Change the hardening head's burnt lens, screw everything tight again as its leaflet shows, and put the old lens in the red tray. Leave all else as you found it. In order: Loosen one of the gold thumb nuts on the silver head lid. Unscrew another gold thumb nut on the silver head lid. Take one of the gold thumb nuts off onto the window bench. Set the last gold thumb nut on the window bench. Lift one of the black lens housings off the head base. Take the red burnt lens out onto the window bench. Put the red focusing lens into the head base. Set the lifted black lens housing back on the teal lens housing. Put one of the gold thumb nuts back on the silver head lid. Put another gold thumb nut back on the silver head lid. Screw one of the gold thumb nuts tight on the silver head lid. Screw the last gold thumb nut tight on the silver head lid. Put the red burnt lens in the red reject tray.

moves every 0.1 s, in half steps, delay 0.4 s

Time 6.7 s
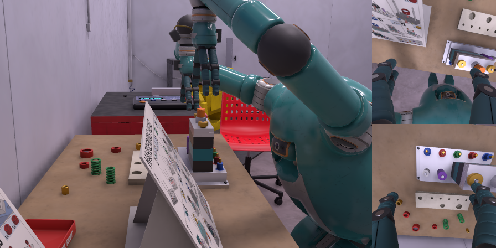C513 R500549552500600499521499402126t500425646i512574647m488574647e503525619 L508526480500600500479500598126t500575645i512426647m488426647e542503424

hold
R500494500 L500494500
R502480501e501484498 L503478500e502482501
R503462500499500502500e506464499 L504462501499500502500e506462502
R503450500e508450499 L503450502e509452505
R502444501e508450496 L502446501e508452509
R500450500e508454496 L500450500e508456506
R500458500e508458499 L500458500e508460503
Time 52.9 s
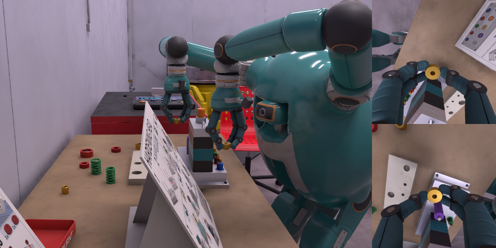C513 R490566566500600500591500542019t500481645i512516647m488517646e486511640 L525566484500600500414500449018t500518644i512483646m488482646e572492429

R486558527502532501500 L511556483500518500500t500486495i500510497m500512496e501524493
R489564520502530501500 L507554488500514500500t500488495i500509497m500511496e497522495
R493554509500526500500 L504542495500512500500t500486494i500510496m500512495e492520497
R498540503500518500500 L503530500500510500500t500487495i500509497m500511496e494514498
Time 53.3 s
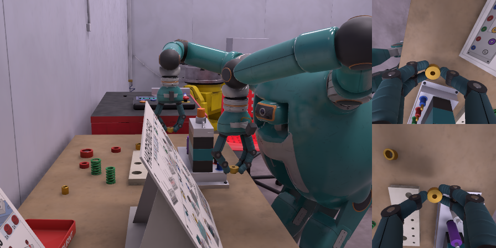C513 R484577577500600500599500516019t500481645i512516647m488517646e493513651 L530579477500600500406500466018t500518644i512483646m488482646e577499424

R500518500499508502500 L500514500e498504499
hold
R500496500 L498496499
hold
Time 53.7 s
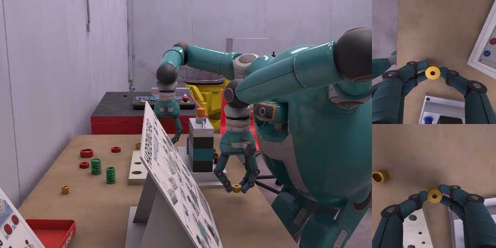C513 R482589581500600500600500495019t500481645i512516647m488517646e494516653 L531590475501600500403501476018t500518644i512483646m488482646e576504422

hold
hold
R500512500501500498500 L500508500
R500522500502500497500 L500516500
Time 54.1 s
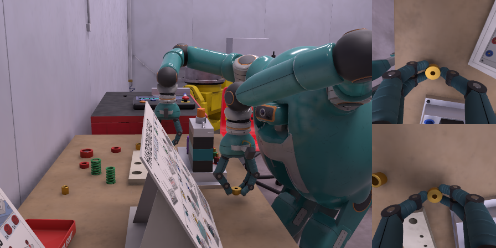C513 R482591581500600500600500493019t500481645i512516647m488517646e494517654 L531591475500600500403500478018t500518644i512483646m488482646e576505422

R498522499 L500522500
R498516499503500500500 L500522500
R500510500 L500520500
Rt500508497i500493497m500494498 L500514500
Rt500503499i500498499m500498499
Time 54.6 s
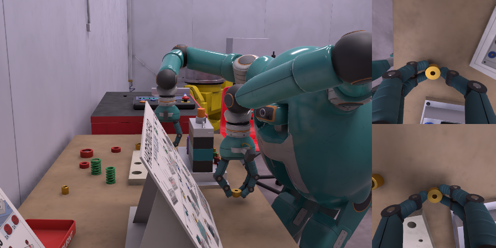C513 R482594581501600501600499493019t500481645i512516647m488517646e493518653 L531593475501600500403501477018t500518644i512483646m488482646e575506422

Rt500499500i500501500m500501500 Lt500490496i500508497m500509497
Rt500498500i500502500m500502500 L500506500t500497499i500503499m500503499
R500500500t500497500i500503500m500503500 Lt500501500i500499500m500499500
R500488500t500496500i500504500m500504500 Lt500502500i500498500m500498500
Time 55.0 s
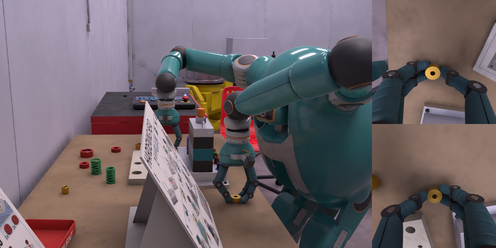C513 R482596581501600502600499493019t500481645i512516647m488517646e492520652 L531597475500600500403500478018t500518644i512483646m488482646e574508422

R500470500t500495500i500506500m500505500 Lt500503500i500497500m500497500
R500448500t500497500 Lt500504500i500497500m500497500
R498430499t500499500i500503500m500502500 Lm500497501
R501420496i500501500 Li500497501m500497501
R504420488t500496500i500505500m500505500 Lt500503501i500496501m500496501
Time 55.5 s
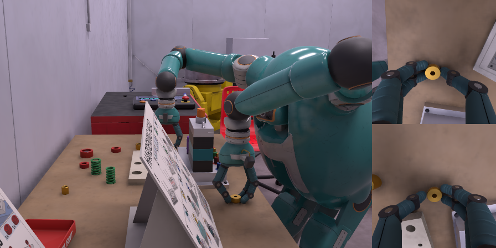C513 R482594581501600502600499493027t500477645i512520647m488521646e493519652 L531597475500600500403500477020t500519644i512481645m488481645e574508422

R511424470t500487500i500513500m500513500 Lt500503501
R519428454500496500500t500484500i500516500m500516500e474482459 Lm500495501
R527438437500494500500m500513500e464484443 Lt500503501i500496501
R531446425500496500500 Lt500503502m500496502
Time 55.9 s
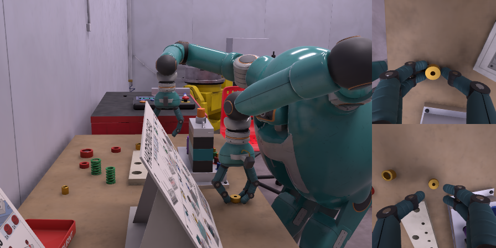C513 R482578580501600502600499493032t500475645i512524647m488524646e494514653 L531597475500600500403500478023t500521644i512480645m488480645e574508422

R534450422498496499500
R532448421497494500500
R534448419499494502500 Lt500503501i500498501
R534450419500494500500 Li500499501
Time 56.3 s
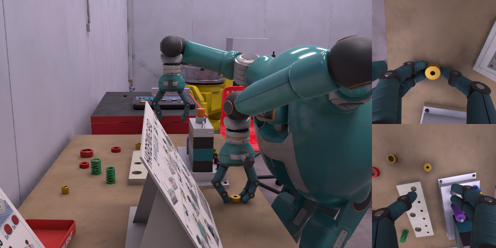C513 R488563569501600502600499496063t500460645i512539647m488539647e489510645 L531597475500600500403500478026t500522644i512479645m488478645e574508423

R535454418498494499500e484472405 Lm500496501
R535458418498494499500e491470406 Lt500503501i500500501
R537460415499494502500e496474402 Lt500503501
R537468415499494502500e503478403
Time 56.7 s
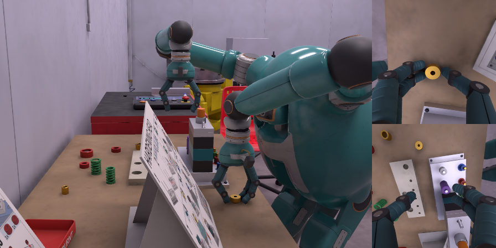C513 R495552551500600501600500500065t500458645i512540647m488541647e481508626 L531597475500600500403500478027t500522645i512477646m488478646e574508422

R534478419497494500500e507482414
R528490433498496499500e509488431 Lm500498501
R519504454e506498451 Li500501500
R510512475499498502500e505500478
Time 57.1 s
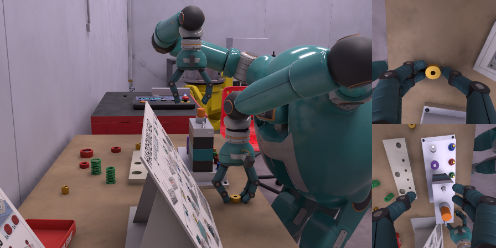C513 R504542533500600501600500504065t500458645i512540647m488541647e479502604 L531596475500600500403500478028t500523645i512477646m488477646e574508423

R503510490e499504492 Lt500502500
Re500502500 Lm500499501
R500500500498500499500
hold
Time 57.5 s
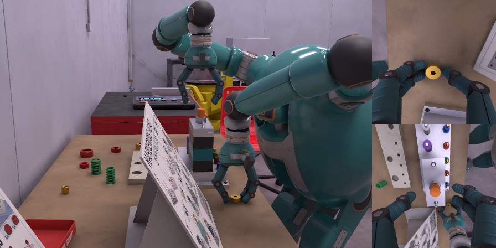C513 R509541520500600501600500507065t500458645i512540647m488541647e481499588 L531596475500600500403500478028t500523645i512478646m488477646e574507423

R500502500
R498516499
R498532499 Lm500499500
R500554500 Lt500501500
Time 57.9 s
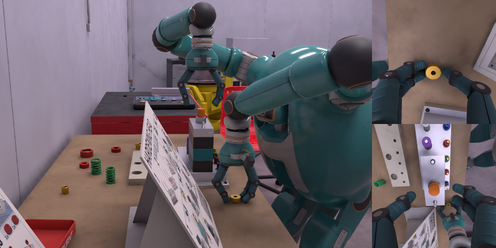C513 R510542520500600500600500508065t500458645i512540647m488541647e481499587 L531597475500600500403501478029t500524645i512478646m488477646e574508423

R501572498 Lt500499500
R501576498
R501570498e493532499 Li500501499
R500556500 Lm500500501
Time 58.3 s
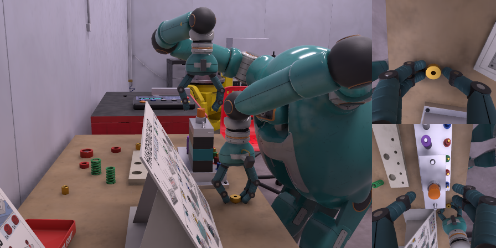C513 R510547519500600500600500508065t500458645i512540647m488541647e480501587 L531597475501600500403501478029t500524645i512478646m488477646e574508423

R500538500t500504500i500496500m500496500
R500520500t500512500i500488500m500488500
Rt500512500i500488500m500488500 Li500500501m500501500
R498500499t500508500i500488500m500488500 L501494498t500499500
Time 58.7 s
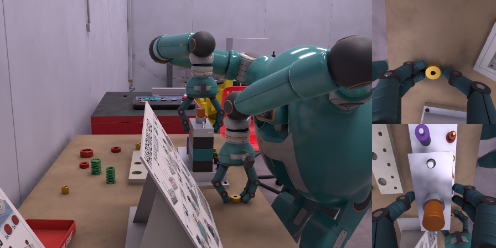C513 R510563519500600500600500508065t500458645i512540647m488541647e478510587 L531597475500600500403500478028t500523644i512478646m488476646e574508423

Rt500507499i500495499m500495499 L501476498
Rt500524493i500483495m500483495 L499448502t500500501i500499500
R500498500t500538485i500471490m500472491 L499428504t500502500i500498500
R500486500t500542482i500467489m500468489 L497422510t500502500m500499500
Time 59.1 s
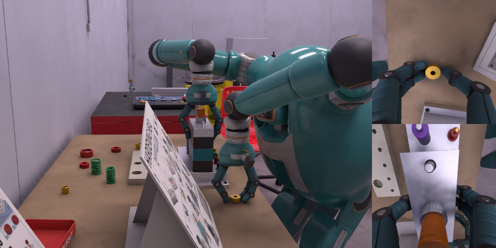C513 R510566519500600500600500508052t500464646i512533647m488534647e477512587 L531596475500600501403501478028t500523645i512479645m488477646e574508423

R500466500t500542481i500466488m500467488 L492422519498502499500t500505500i500495500m500496500
R500438500 L484420533498504499500t500513501i500487501m500487501e483458522
R500410500 L479420545501504498500t500517501i500483501m500483501e471458530
R500402500 L475420554501506498500m500486500e465458534
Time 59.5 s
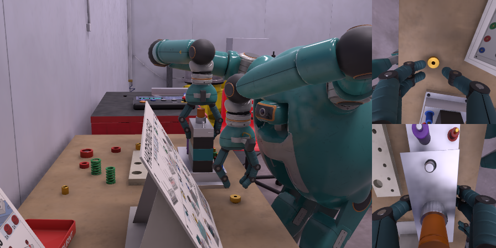C513 R510566519500600500600500508050t500466645i512532647m488533647e477512587 L531584476500600500403500477029t500523645i512478646m488477646e577503422

R500408500 L475422557500506500500
R495422509 L474424558500506500500
R490438523 L473426560500504500500
R480470548e497486552 L469436568500504500500
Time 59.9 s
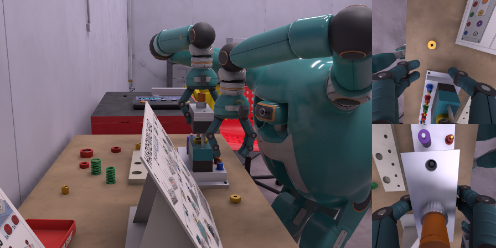C513 R510552519500600500600500508049t500467645i512533647m488533647e479507587 L527566484501600500402501480055t500537646i512464647m488464647e575495427

R471498572e491506579 L465450577500506500500
R464512587e491516595 L461474584500506500500
R462518593e497520600 L461500584501506498500
R462512593e509510604 L467522571502506501500
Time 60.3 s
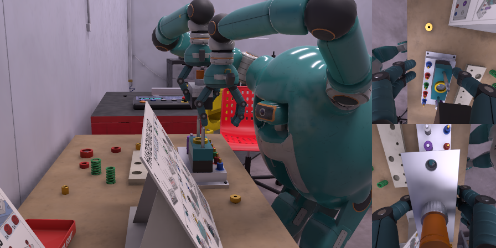C513 R508538523500600500600500508049t500467645i512533647m488533647e481499589 L520550497500600500401500484065t500541646i512460647m488459646e566486436

R465522592e516514605 L479552549
R466526588 L489568527502504501500
R466532588 L495574509
R466538585 L500558500502504501500
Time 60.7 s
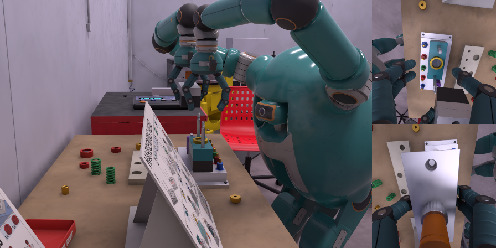C513 R500542542500600499600500508049t500467645i512533647m488533647e479502609 L511545515501600500401501489065t500541646i512460647m488459646e553482450

R467540583 L501538498
R468540582 L503518500
R468542582 L502506501
R468542582
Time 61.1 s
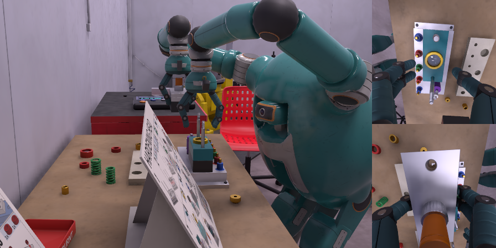C513 R492550562500600499600500508049t500467645i512533647m488533647e484506633 L509560520501600500400501491065t500541646i512460647m488459646e545488456

R467542583503500500500
R467540583
R468540582
R468542579
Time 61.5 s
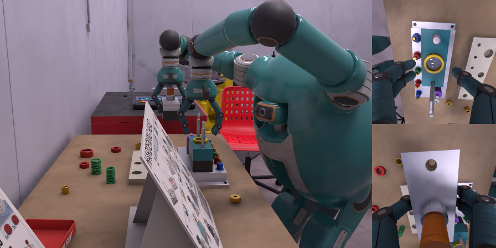C513 R484561580500600499600500508049t500467645i512533647m488533647e495509652 L509564520500600501400500492065t500541646i512460647m488459646e544490455

R469544575
R477552558
R484558539
R493548518 L501500498
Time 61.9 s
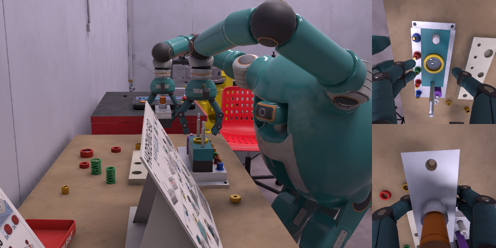C513 R476572599501600500600499508049t500467645i512533647m488533647e509506664 L509564520500600501400500492065t500541646i512460647m488459646e544490455

R499530504
R501510498499500502500
hold
hold
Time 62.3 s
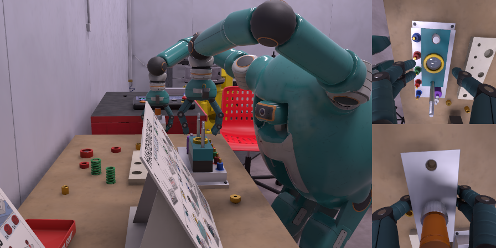C513 R471586611500600501600499508049t500467645i512533647m488533647e514505668 L509564520500600501400500492065t500541646i512460647m488459646e544490455

hold
hold
hold
hold
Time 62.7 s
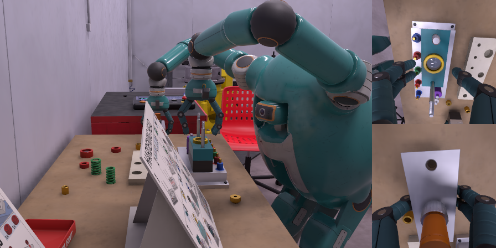C513 R471589611500600500600500508049t500467645i512533647m488533647e514506668 L509564520500600501400500492065t500541646i512460647m488459646e544490455

R501492498 L501500498
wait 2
R501492498
hold
R501498498 L503508500
R500510500 L504522498497500500500
R502516501503500500500 L502534497
R502514501 L501538498
R501506498 L501536498e493510502
R501498498 L501530498
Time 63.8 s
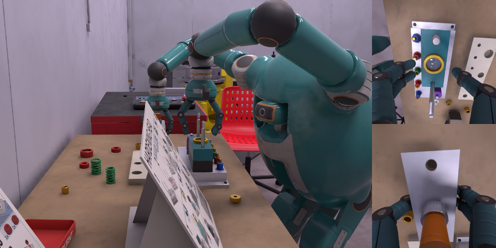C513 R471589611500600500600500508049t500467645i512533647m488533647e514506668 L509564519500600501400500492065t500541646i512460647m488459646e544491455

R500500500t500522494i500482496m500482496 L501522498t500492500i500508500m500508500
Rt500501500i500499500m500500501 Lt500488500i500512500m500512500
Rt500498500i500501500m500501500 Lt500488499i500512499m500512500
Rt500497500i500502500m500502500 Lt500501499i500512499m500512500
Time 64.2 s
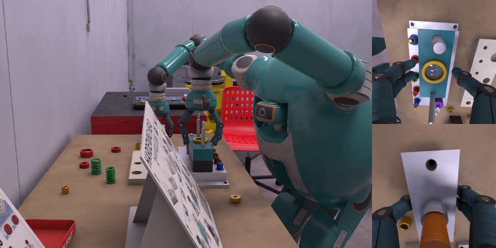C513 R471594611500600501600500508049t500467645i512533647m488533647e512508667 L509572519500600499400500492065t500541646i512460647m488459646e542493456

R502492501t500497500i500503500m500503500 Lt500491498i500507499m500505499
R502480501t500494500i500507500m500506500 Lt500474492i500518495m500516495
R500460500t500494500i500506500 L497492500t500458483i500528490m500526491
R500438500t500496500 L500480500t500457481i500532489m500531490
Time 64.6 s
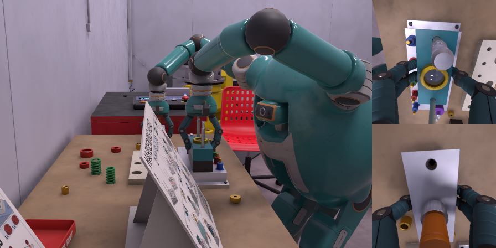C513 R471594611500600501600500508053t500465645i512535647m488535647e512508667 L510575519500600499400500492052t500536646i512466647m488466647e541495456

R501424498t500499500 L500456500t500457481i500533488m500532489
R504418495 L502432501t500458482
R508422483500502500500 L502418501
R515430466500504500500 L502410501
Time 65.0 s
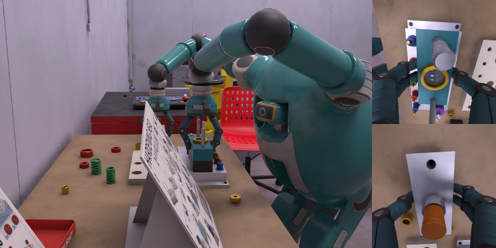C513 R471589611500600501600500508064t500459645i512540647m488539647e513506668 L510575519501600499400501492049t500535645i512468647m488468646e541495456

R524444445500508500500 L500410500500502500500
R531458425500512500500 L500412500
R534468415501514498500e436520459 L501420496e523464503
R534472412500514500500 L502430488
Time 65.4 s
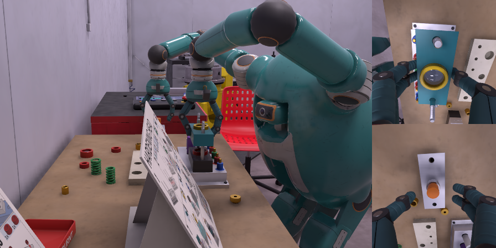C513 R472571609499600501600500507066t500458645i512541647m488541647e517502668 L510563519500600499400500492049t500534645i512468647m488468646e544489455

R535472411500512500500 L503448467
R538472410500512500500 L503472441
R537472409500514500500 L505490420
R537472409498514499500 L506496405
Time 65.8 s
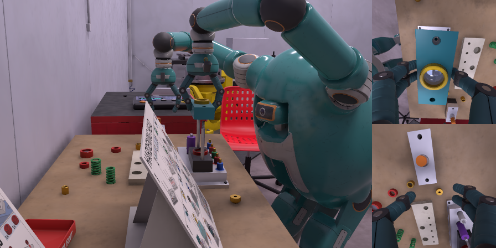C513 R478561594500600501600500499066t500458645i512541647m488541647e507506663 L510544519500600499400500493049t500534645i512468647m488468646e549481456

R538472410498514499500e448494408 L504496401
R537472412500514500500e459486401 L507498401
R535474411500514500500e463484399 L506498405
R537478409498514499500e471484398 L506498413
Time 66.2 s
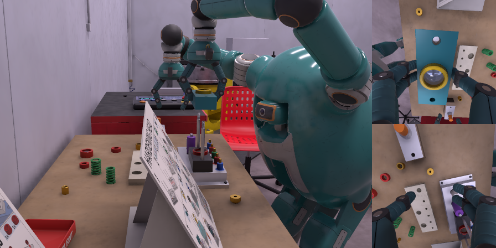C513 R487555574499600501599501489066t500458645i512541647m488541647e491509647 L511537507500600499400500493049t500534645i512468647m488468646e556481448

R538482407497514500500e481482398 L503496428
R539490409497512500500e490484397 L504496450
R539496409498512499500 L503494474
R537504412498512499500 L502496491
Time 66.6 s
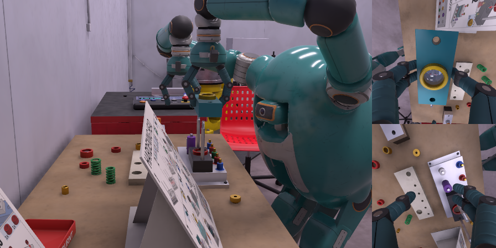C513 R495548554500600501598500479066t500458645i512541647m488541647e481506625 L512538485500600500400500493049t500534645i512468647m488468646e567485436

R531522422499514502500
R523548442499514502500
R516566464498512499500
R507574488498512499500e494534488
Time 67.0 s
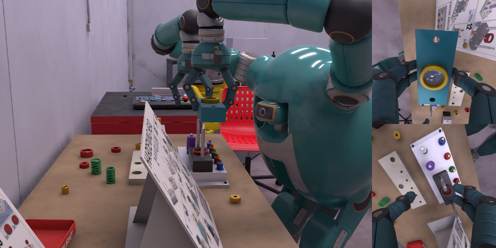C513 R504546533500600501595500469066t500458645i512541647m488541647e478503602 L513538473500600500400500493049t500534645i512468647m488468646e573488431

R501566498497510500500e493530502
R502548501497506500500e495522503
R502528501
R500510500 L500494500
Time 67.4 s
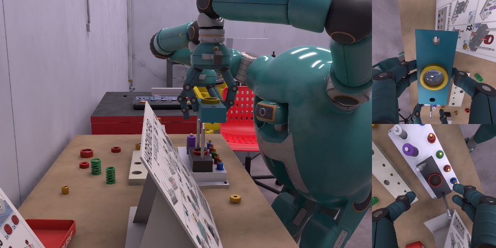C513 R509555519500600501591500460066t500458645i512541647m488541647e479507587 L513538473500600499400500493049t500534645i512468647m488468646e573488431

R500502500500500500500
hold
hold
hold
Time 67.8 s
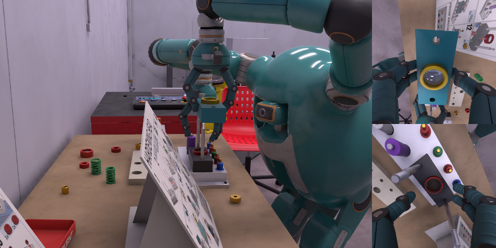C513 R510567519500600500589500455066t500458645i512541647m488541647e478512587 L513538473500600499400500493049t500534645i512468647m488468646e573488431

hold
R500500503
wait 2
R500500500
hold
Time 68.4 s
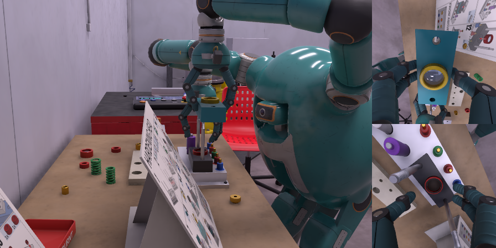C513 R510567519500600500589500455066t500458645i512541647m488541647e478512587 L513538473500600499400500493049t500534645i512468647m488468646e573488431

hold
Rt500495502i500505501m500505501
Rt500484503i500515502m500516502
Rt500476502i500525501m500522501
Rt500474499i500526499m500527499
Ri500519498m500519498
Rt500490498m500511498
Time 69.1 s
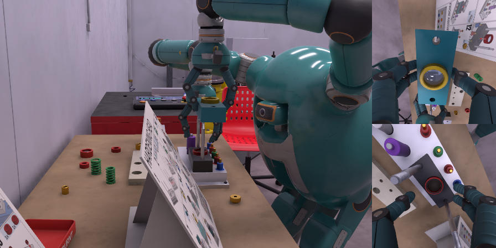C513 R509567519500600500589500455072t500455646i512544648m488544648e477512588 L513538473500600499400500493049t500534645i512468647m488468646e573488431

Ri500503499
hold
Rt500504499i500496499m500497499
R500504500t500512500i500489500m500489500
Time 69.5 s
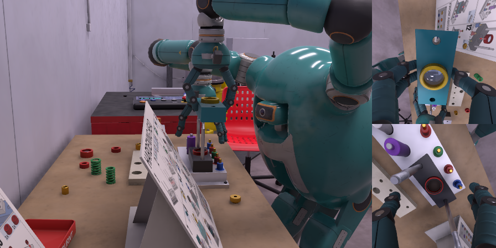C513 R509567519500600500589500455126t500427647i512573647m488572647e477512588 L513538473500600499400500493049t500534645i512468647m488468646e573488431

R500510500498502499500i500489500m500489500
R502512501t500510500i500489500m500489500
R500512500t500507499i500490499m500490499
R500512500t500506499i500490499m500490499
R502512501t500505500i500489500m500489500
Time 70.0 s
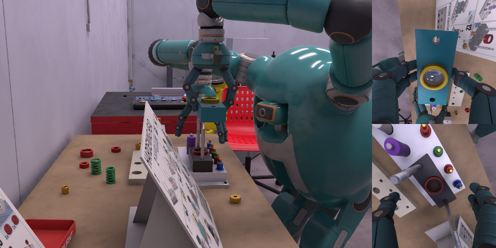C513 R509567519500600500589500455122t500430646i512569647m488569647e477512588 L513538473500600499400500493049t500534645i512468647m488468646e573488431

R502510501t500506500i500488498m500488498
R500510500t500508500i500488494m500487494
R500512500t500509500i500487489m500487489
R500512500t500509499i500488486m500488486
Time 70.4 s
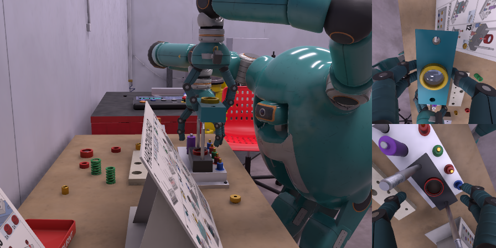C513 R509570519501600499589499454096t500441646i512554647m488555647e477514588 L513538473500600499400500493049t500534645i512468647m488468646e573488431

R500512500t500509495i500496493m500496493
R500512500t500509492i500497495m500497495
R502512501t500509489i500499498m500499498
R502512501t500505493
